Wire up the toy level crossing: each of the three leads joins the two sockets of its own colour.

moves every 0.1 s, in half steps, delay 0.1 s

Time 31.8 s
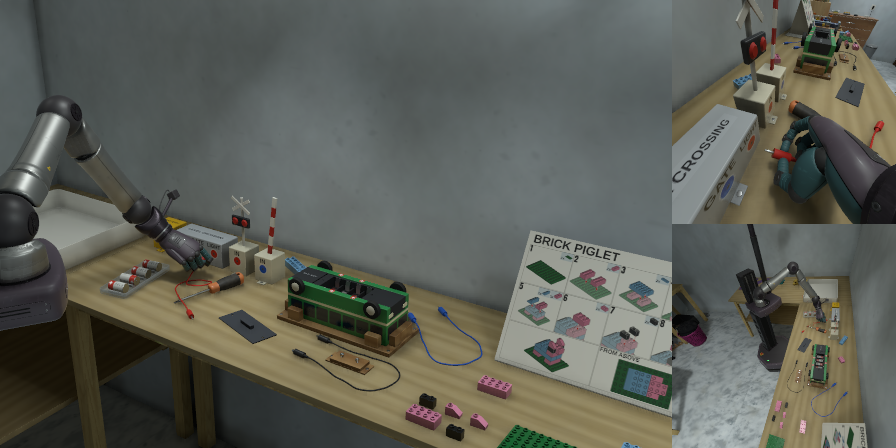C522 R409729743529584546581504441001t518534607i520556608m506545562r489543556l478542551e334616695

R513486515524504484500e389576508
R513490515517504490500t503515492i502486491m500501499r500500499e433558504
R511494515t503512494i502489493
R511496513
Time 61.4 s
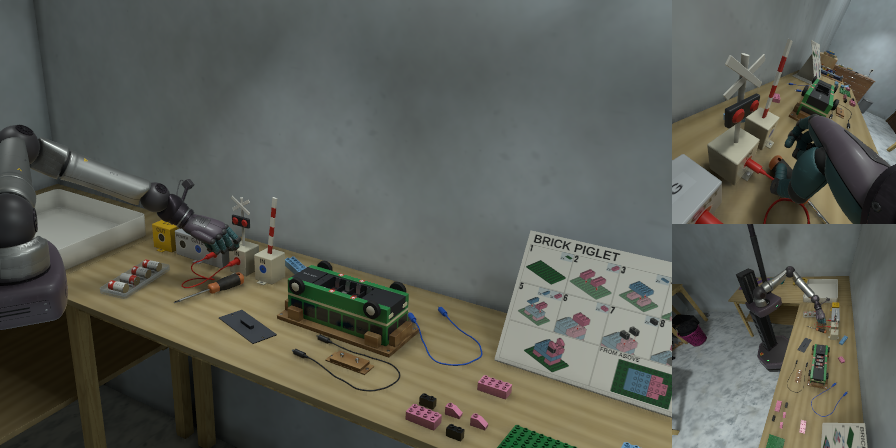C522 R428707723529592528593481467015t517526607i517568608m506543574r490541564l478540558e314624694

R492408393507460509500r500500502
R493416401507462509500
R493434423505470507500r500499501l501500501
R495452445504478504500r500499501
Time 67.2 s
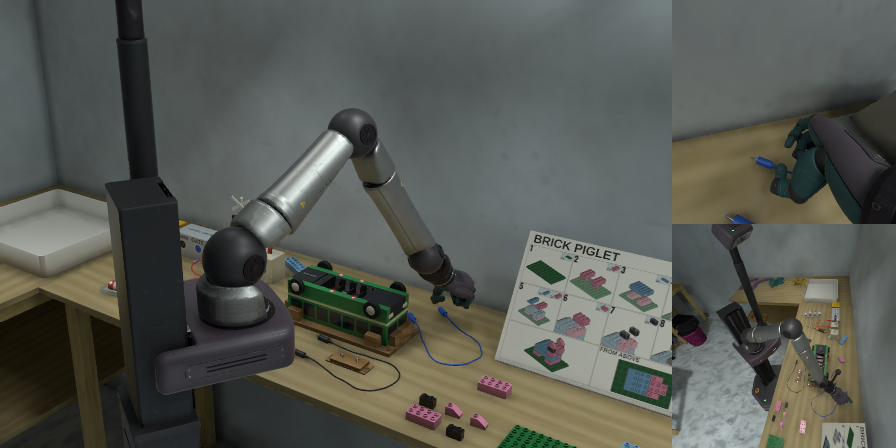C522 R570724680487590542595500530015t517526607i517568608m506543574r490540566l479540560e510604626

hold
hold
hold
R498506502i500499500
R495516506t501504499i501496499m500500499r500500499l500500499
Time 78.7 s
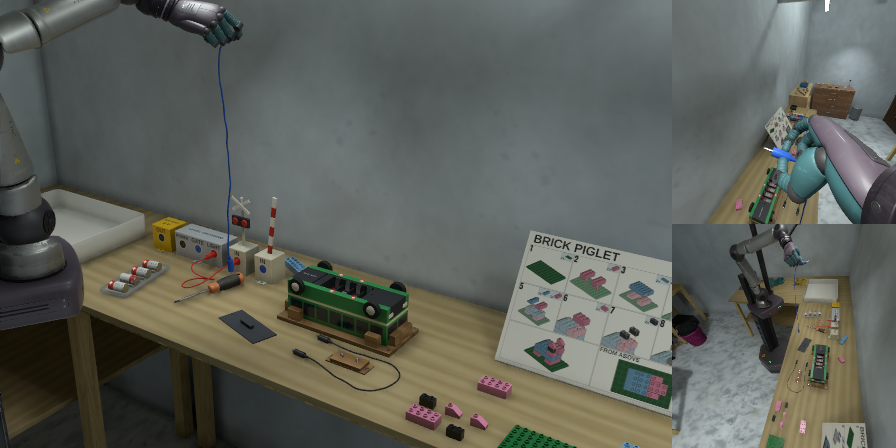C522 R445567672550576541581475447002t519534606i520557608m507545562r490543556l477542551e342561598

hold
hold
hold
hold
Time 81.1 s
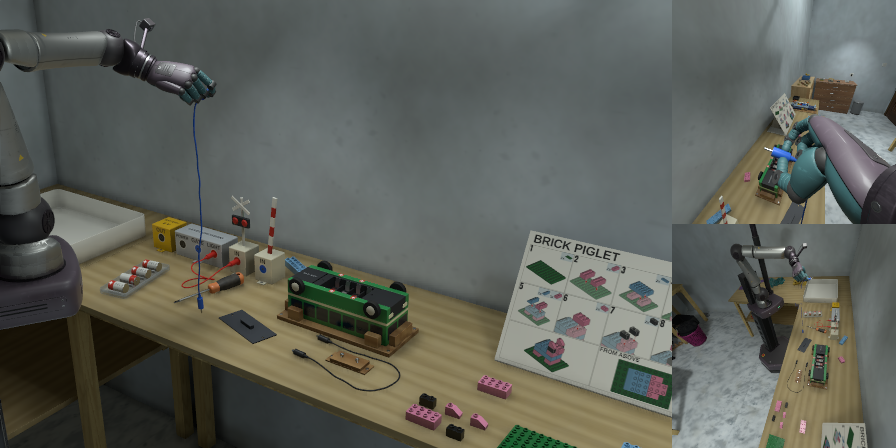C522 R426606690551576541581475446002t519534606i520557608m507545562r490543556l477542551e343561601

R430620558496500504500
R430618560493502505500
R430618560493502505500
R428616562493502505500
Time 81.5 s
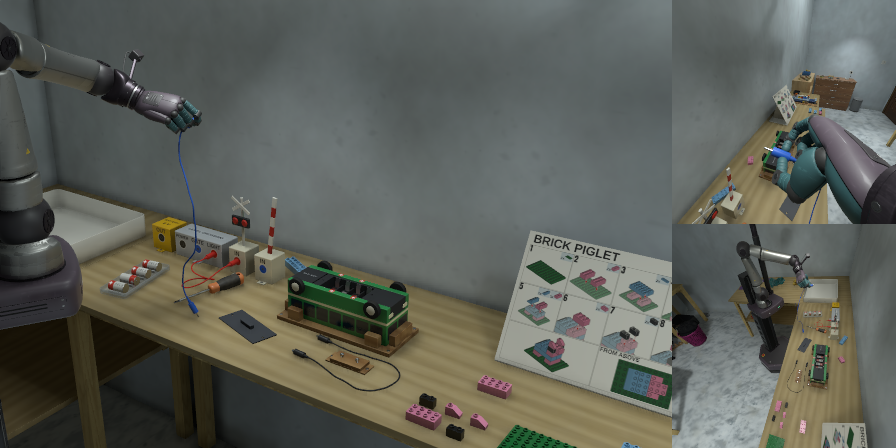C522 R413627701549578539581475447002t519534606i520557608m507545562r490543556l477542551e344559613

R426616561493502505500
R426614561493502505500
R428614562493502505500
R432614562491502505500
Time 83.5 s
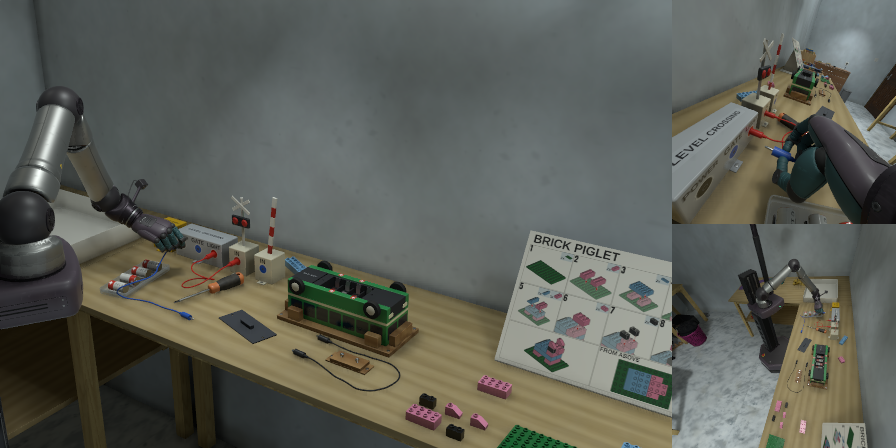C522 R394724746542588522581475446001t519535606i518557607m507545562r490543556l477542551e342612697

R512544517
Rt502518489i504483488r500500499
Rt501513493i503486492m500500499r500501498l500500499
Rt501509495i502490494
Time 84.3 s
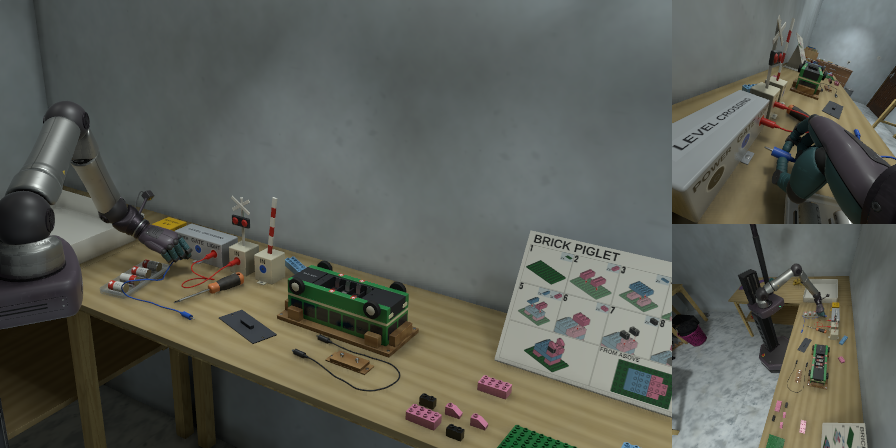C522 R395728748541588522581475446002t519534606i518557608m507545562r490544555l478542550e343618700

R504498504500498502500
R509498513498498502500
R516498524498496504500
R519498530496494504500
R519498528
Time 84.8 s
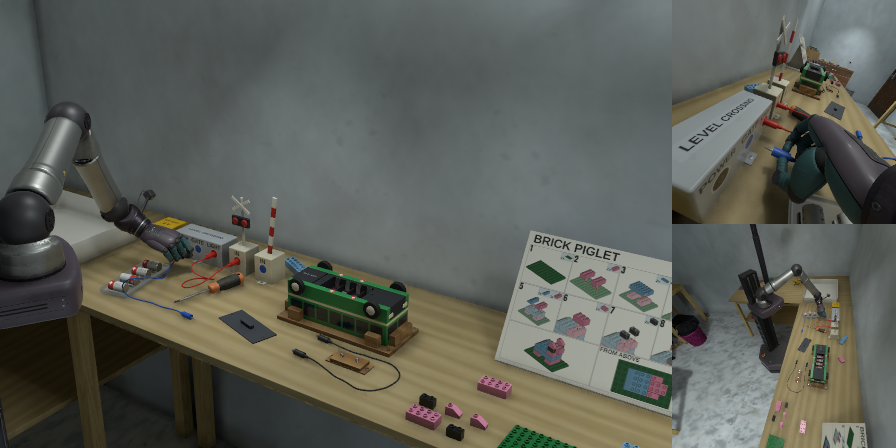C522 R397728750540589522582476448002t519534606i518557608m507545562r490544555l478542550e345619700

R516496522
R512496517
R509496513
R507498509
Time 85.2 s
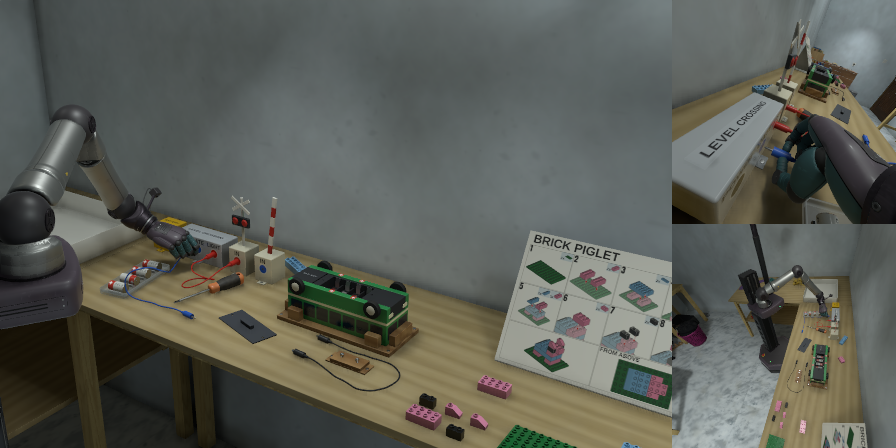C522 R400728754539590521583476450002t519534606i518557608m507545562r490544555l478542550e347620701

R505498507
R504498504
Rt501512495i503488493r500499500l500499501
Rt501514493i503486491
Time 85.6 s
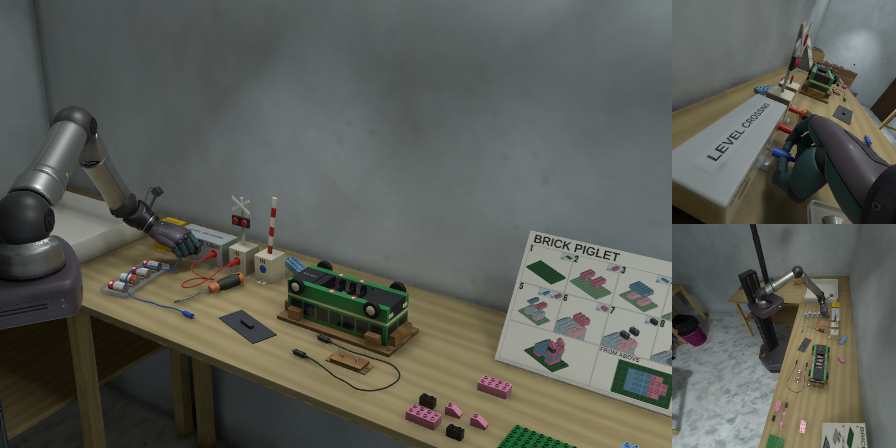C522 R400728755539590521583476450002t519535605i518557607m507545562r490544555l478542550e347621701

Rt502516491i504484489
Rt502519489i504482487l501500500
Rt503521488i505480486
Rt503522487i505479485
R502498504
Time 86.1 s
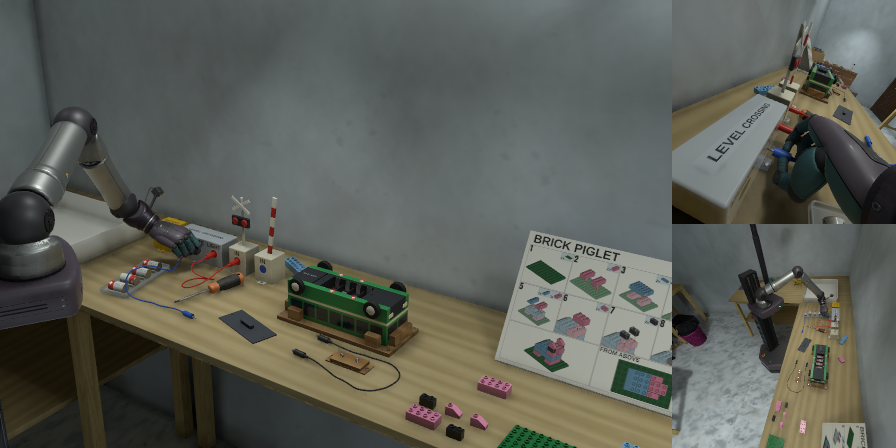C522 R400728755539590521583476450001t518535606i518557608m507545562r490543556l478542551e347621701

R503498508
R507496513
R508496517
R508494519
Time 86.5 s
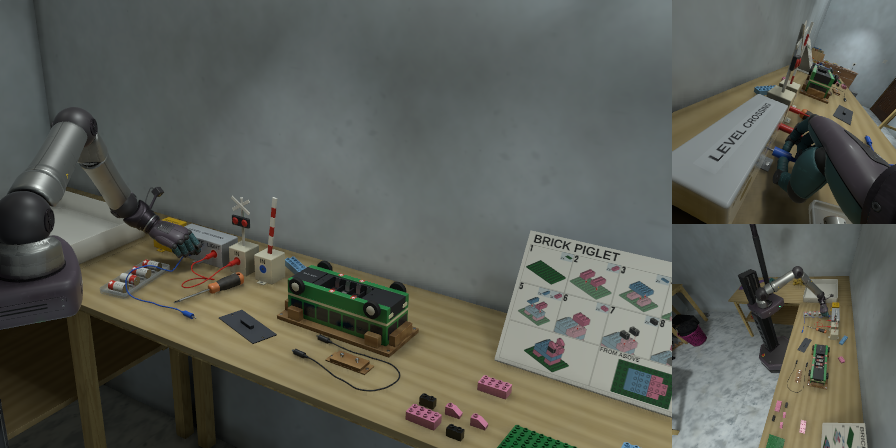C522 R401728756539590521583476449001t518535606i518557608m507545562r490543556l478542551e348622701

R508494519
R508494521
R508494521
hold
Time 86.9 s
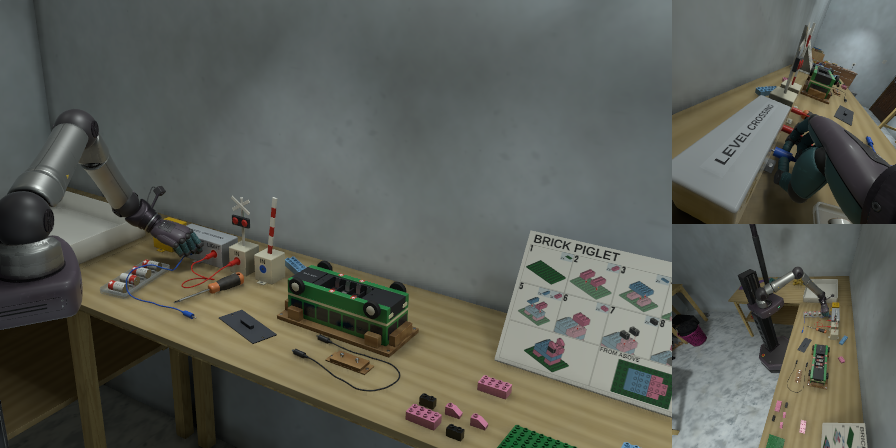C522 R401728757539590521583476449001t517536605i518558608m507545562r490543556l478542551e348623701

R505496514
hold
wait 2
R501496508
R498496502
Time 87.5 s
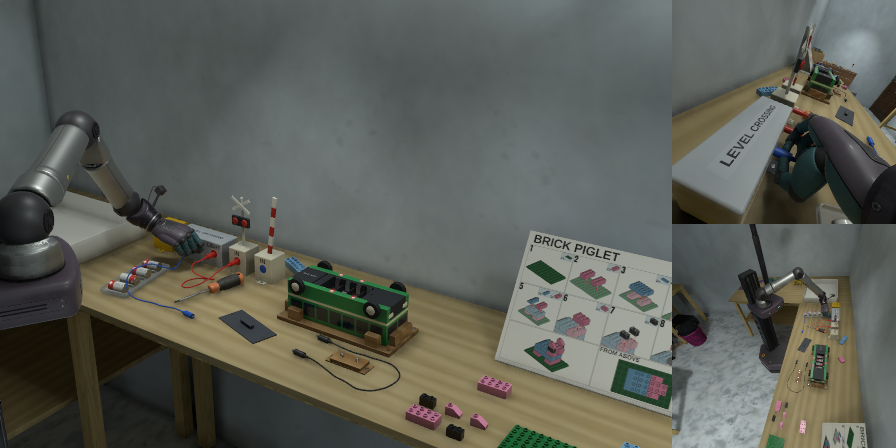C522 R402728758539590521583476449001t517536605i518558608m507545562r490543556l478542551e348624701

R494496497
R491496493
hold
Rt502521486
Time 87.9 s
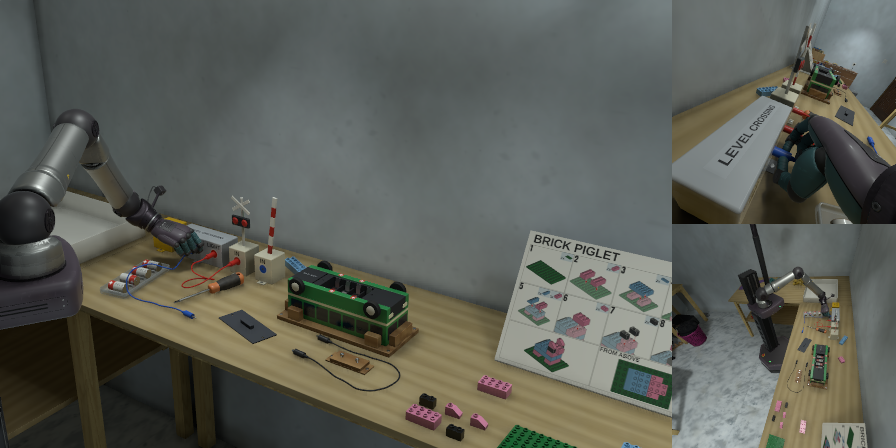C522 R401728758539590521583476449001t519536606i518558608m507545562r490543556l478542551e348623701

hold
hold
Rt501511494i503488493
R494496499t500499500i500499500
R496494502t499498500i497501499
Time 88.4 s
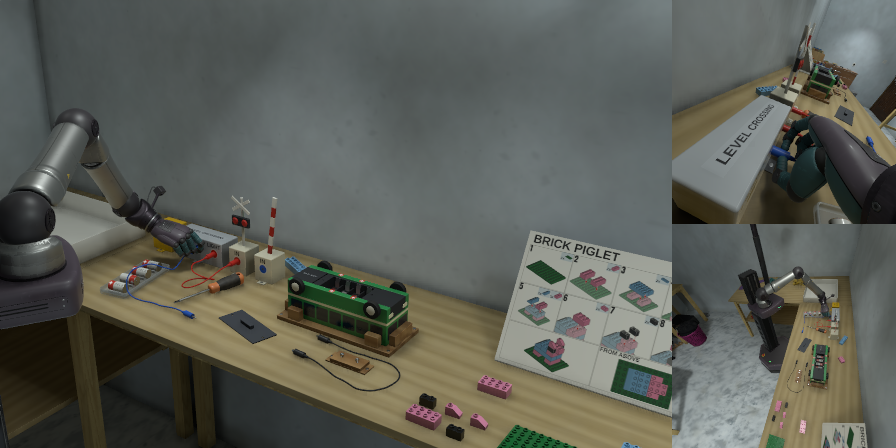C522 R401728757539590521583476449002t521535606i524559610m507545562r490543556l478542551e348622701

Rt498496500i494503498
Rt498491500i497508498m500499503r500499502l500499501
R498496498t499492502i498509498m500499506r500497503l501497503
R497486492t499496500i499506499m500500506r500498506l501498505
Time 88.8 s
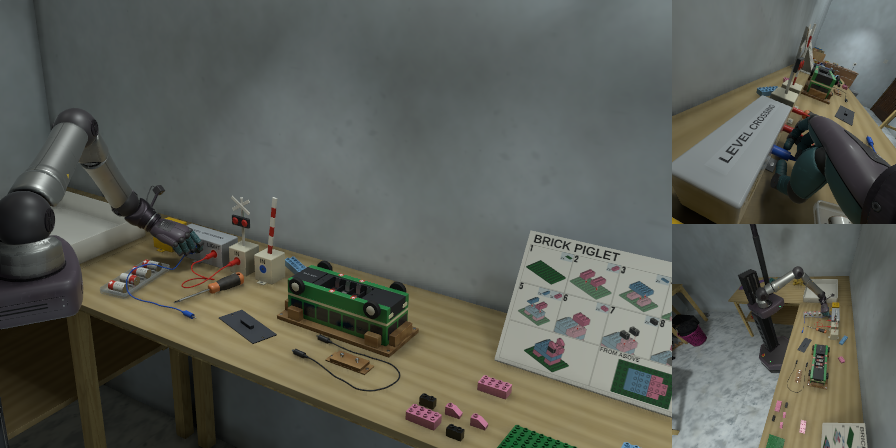C522 R401728758539590521583476450014t518527607i517567608m507544566r490541557l478540552e347622701

R493474485500502500500i500501500m500500506r500499504e503478494
R489454467502512500500m500499505l500500502e505458486
R487440449502526502500m500499504r500500502l500500502e508446481
R489436427504544504500i500499500
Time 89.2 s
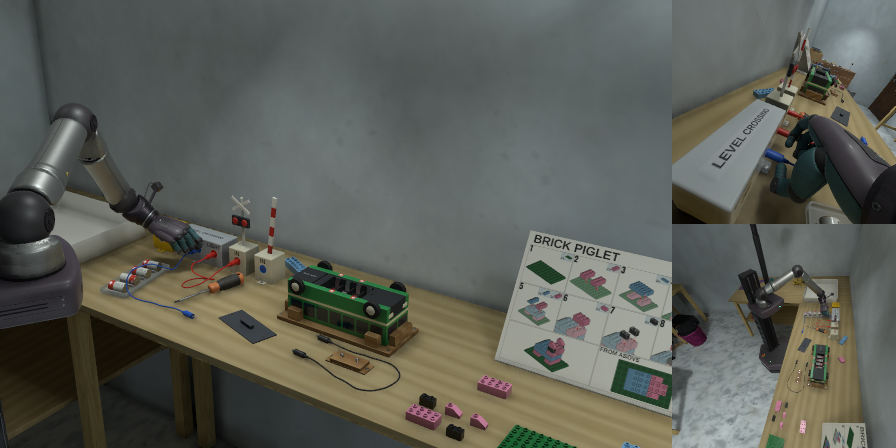C522 R399722754540590520580477445015t518526606i517568607m507544573r490540562l479539556e348617699

R492444411505558507500m500500502r500500502l500500502
R500460398507568507500r500500502l500500502
R504474390507572507500r500500502e518468484
R509484386508572505500r500500502l501500502e489476489
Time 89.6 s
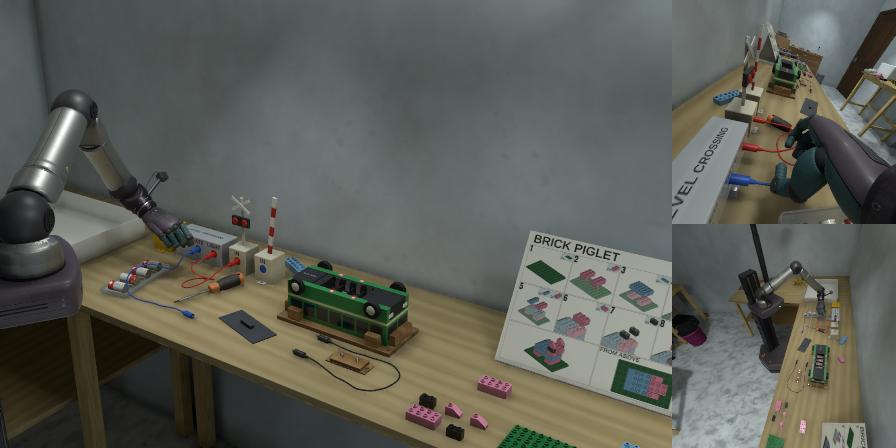C522 R399715739541590510559482421014t518527606i517568607m507544574r490540565l478539559e351609696

R509490384508572505500e460484494
R509494386510572503500e444492497
R509496386510574501500e444498499
R511496386512574501500e452504501
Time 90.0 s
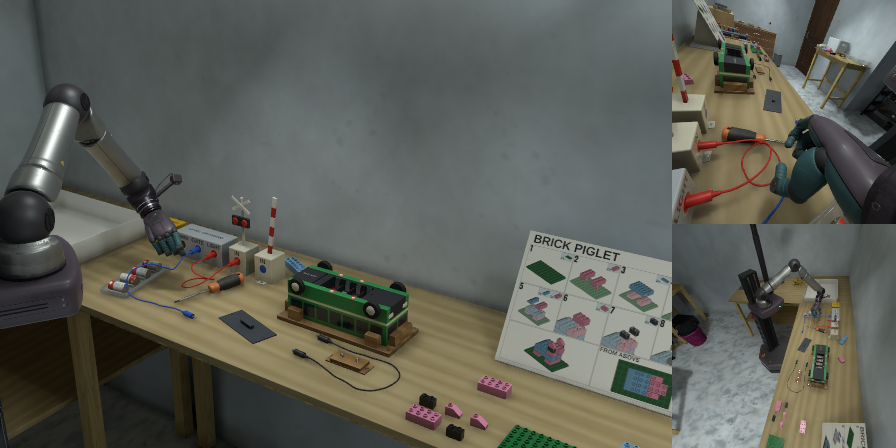C522 R401714719541591497520487403014t518527606i517568607m507544574r490540566l479539560e344606695

R511498386512574499500e460508502
R512500389512572499500e470512503
R510502388510572499500e477518506
R512508389510572497500e489524511
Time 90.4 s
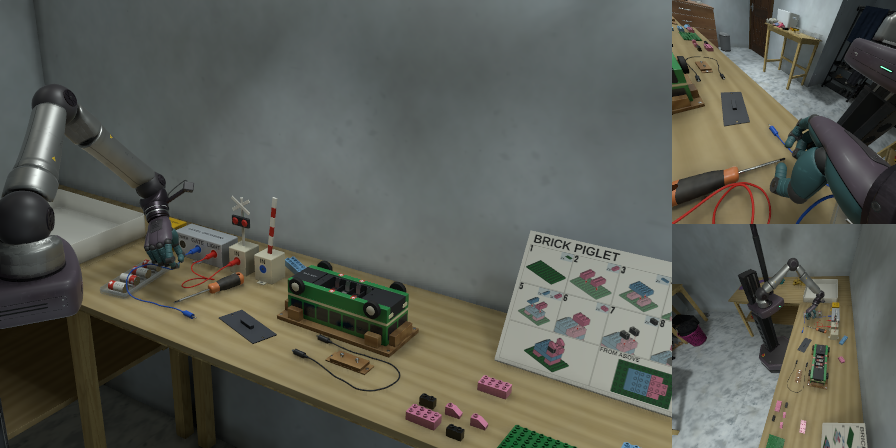C522 R402714703539591488486493401014t518527606i517568607m507544574r490540566l479539560e338607695

R512518393510572497500e499532516
R515532405509568495500e508548523
R517544421509562495500e515564528
R515544445506548497500e516564526
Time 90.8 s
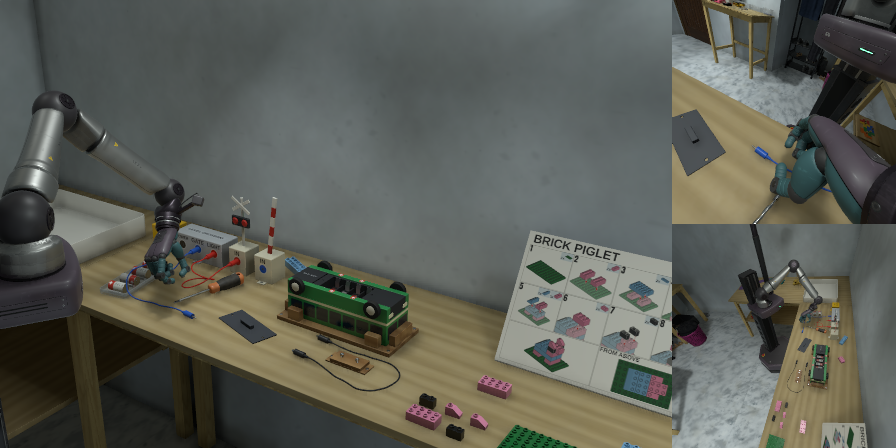C522 R404718687535591478450498413014t518527606i517568607m507544574r490540566l479539560e339614698

R513538467504534496500e514552519
R508524483502520498500e509536513
hold
hold
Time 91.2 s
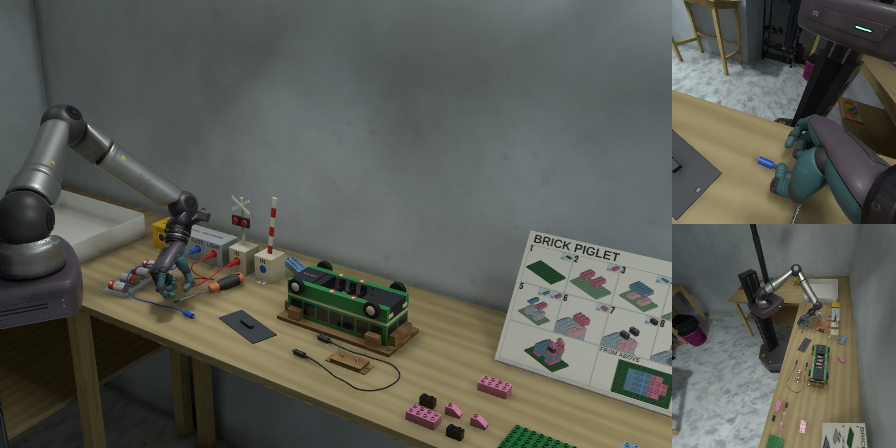C522 R406723683532591475438500422014t518527606i517568607m507544574r490540566l479539560e340621701

hold
hold
R500506496
R505516494t500503499i501497499m500500499r500500499l500500499e497522506
R509534491t500501500i500500501m499500500r499500500e497546512
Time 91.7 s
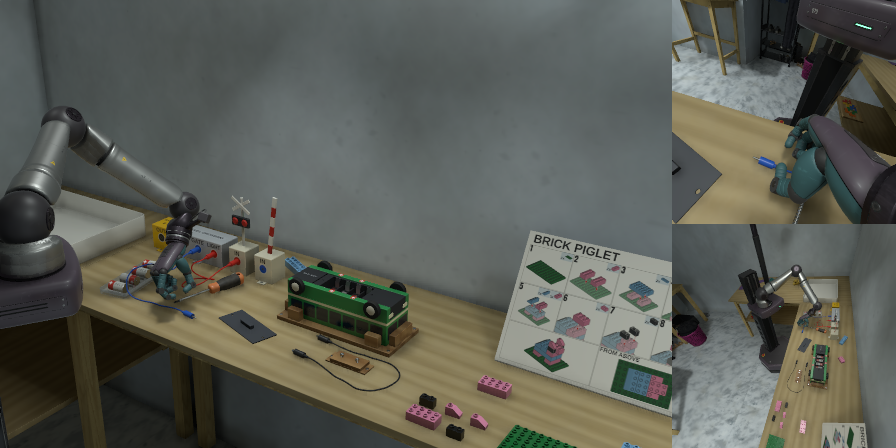C522 R406724683532591475437500422013t518527606i517567607m507544574r490540566l479539560e341622701

R515548487500502502500t500504499i501496499m500500499r500500499e497568516
R515554485t500499501i500500501m500500501r500500501e497576516
R515550485t500503500i500496499m500500499r500500499e501564512
R513538489t500499501i500501501m500500501r500500501
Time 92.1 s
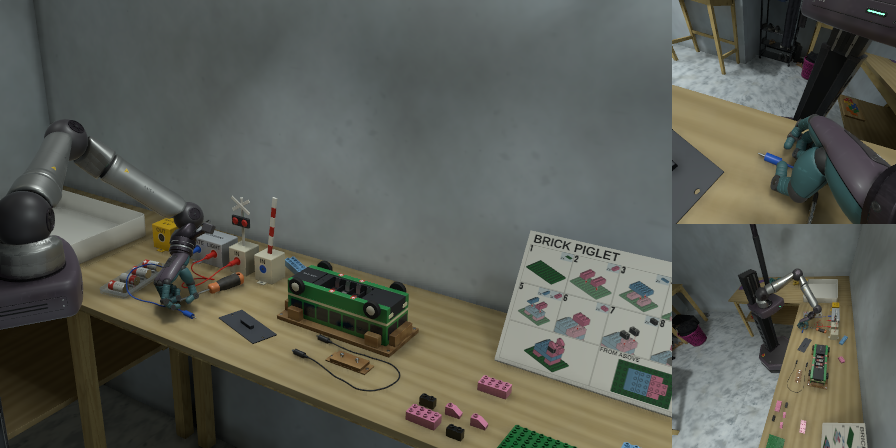C522 R408732681531591474437499423010t518529606i518565608m506543574r490540565l479539559e340632703

R509526491i500501500
R507516493m500500501l500500501
hold
hold
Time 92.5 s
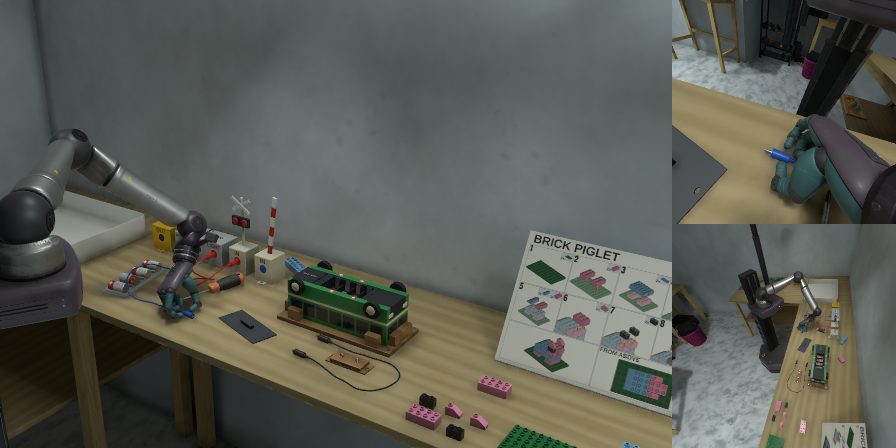C522 R410736680531591474437500423011t518529606i518566608m506543575r490540566l479539560e342636704

hold
R498498498
hold
Rt500505500i500495500
R498500498
R500502498i500495500
Rt500502500i501495500
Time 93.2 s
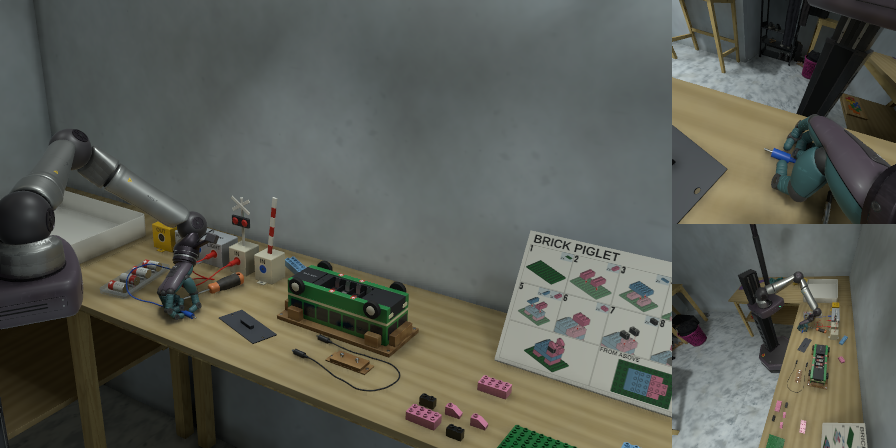C522 R410736680531591474437500423004t518533607i518561608m506543575r490540566l479539560e342636704

Ri501495500
R498500498t500501498i500497498m500500499l500500499
Rt501510493i502490493m500500497r500500497l500500498
Rt503519488i504483488l501500497
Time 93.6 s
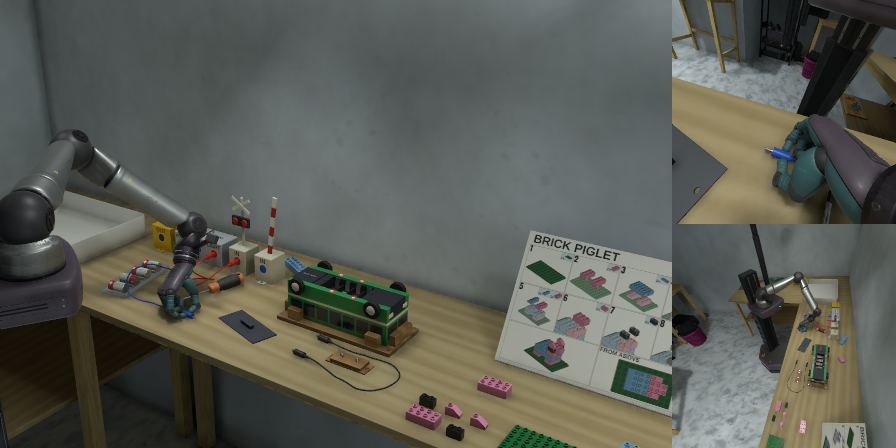C522 R410736680531591474437500423002t518534605i519558606m506543573r490540565l478539559e342636704

Rt503521488i504481488m500500497r500500497
Ri505480487m500500497r500500497l501501497
Rt503522487i505479487m500500497r500500497
Ri505479486m500500497r500500497l500500498
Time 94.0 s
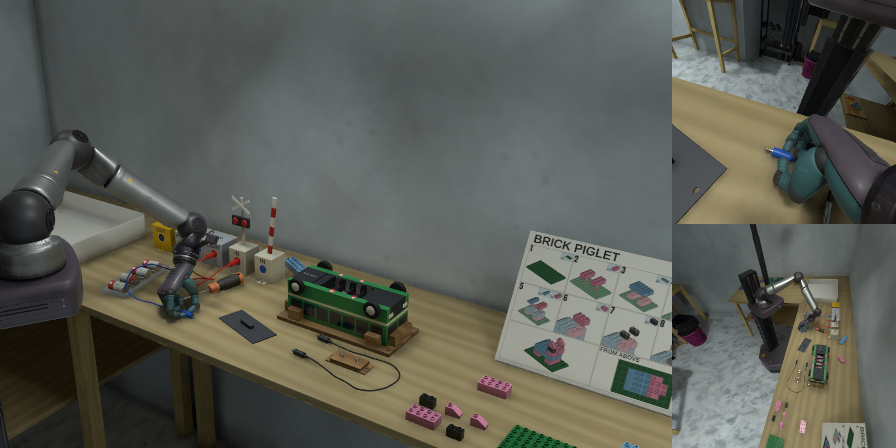C522 R410736680531591474437500423001t518535606i519557607m506544570r490540562l479540556e342636704

Rt503522486m500500497r500500497l500500498
hold
Ri505479485m500500497r500501497l500501498
R500498498
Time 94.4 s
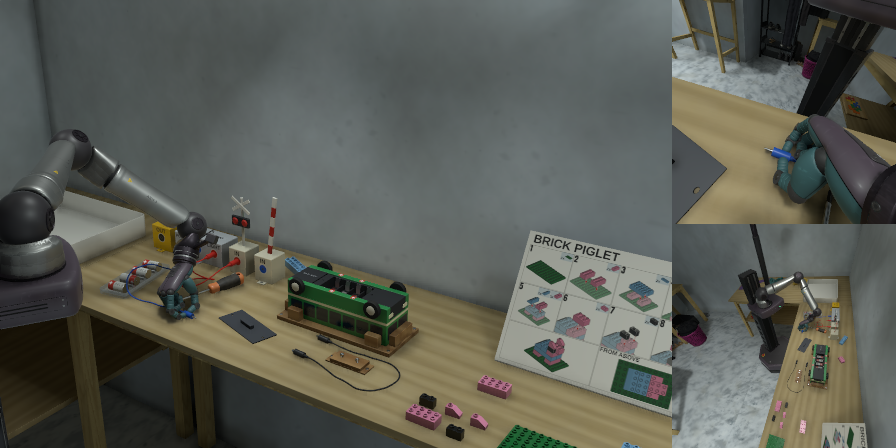C522 R410736680531591474437500423000t518535606i518557608m507544566r490541558l479540553e342636704

R500488498
R502470498500498498500m500501498r499501499l500501499
R502438500502490498500
R504408502504478498500
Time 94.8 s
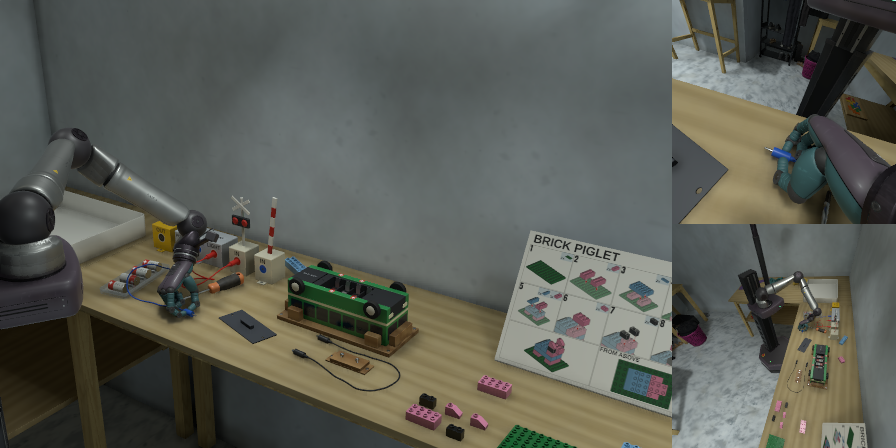C522 R410733680532591475438500422001t518535606i518557608m507544563r490542557l478541552e341633704

R506380505506464497500m500501499r500502499
R507364507506454497500
R511356509508448497500
R515354511508444497500e427396445
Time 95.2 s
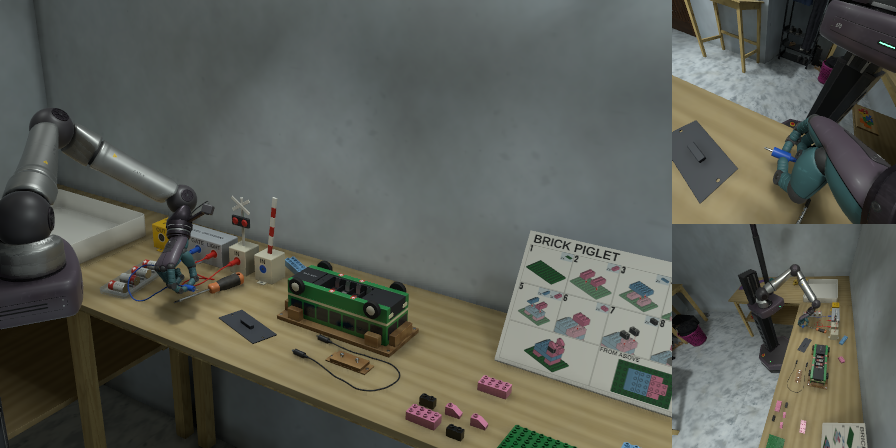C522 R412713682537592486456504410001t518535606i518557608m506545562r490543556l478541551e331618698

R521356514508444497500
R526358521508444499500
R535362529508444499500
R547370539508442499500
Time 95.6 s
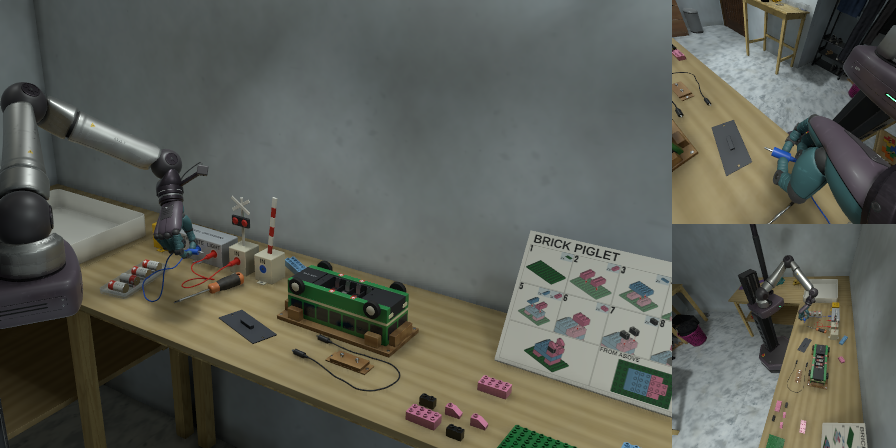C522 R416691686540592503486509401001t518535606i518557608m506545562r490543556l478541551e322601689

R561394554510442499500
R576424569510442501500
R583478578510444501500
R585528578508444503500
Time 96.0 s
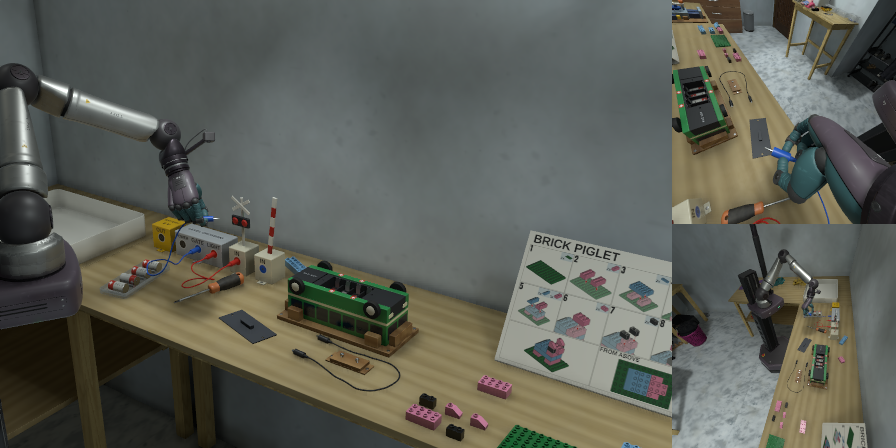C522 R428678699535591521520515403001t518535606i518557608m506545562r490543556l478541551e326592683

R574578569508444503500
R561608556510442503500
R546628543510442505500
R535638531510442505500
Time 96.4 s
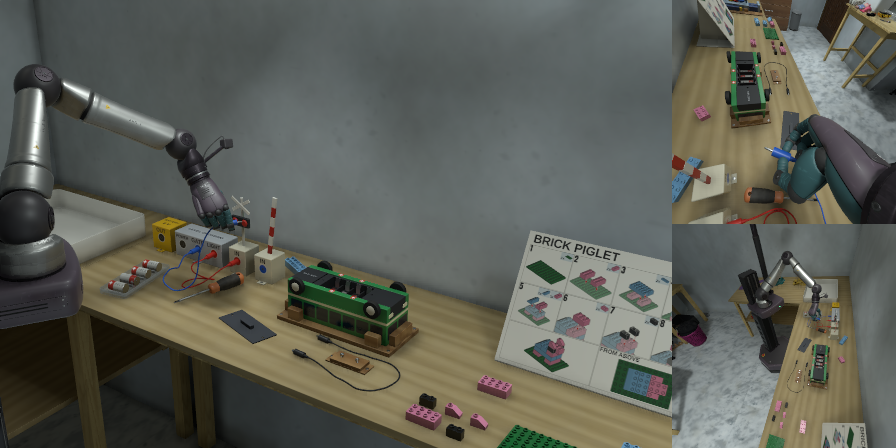C522 R437691708525591533545519413001t518535606i518557608m506545562r490543556l478541551e337595687

R528644525509444507500
R524646520507444507500
R520640518507446507500
R517628514507450507500
